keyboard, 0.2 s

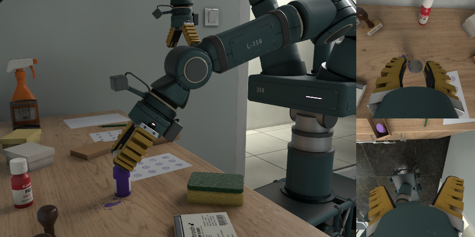R 13 14 1067, 0 100 0, -56 0 83, 87. L -102 194 539, -60 78 -17, -27 0 96, 38. Camera 268, 0 23 97, 100 2 0

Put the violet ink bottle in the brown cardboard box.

L> x21
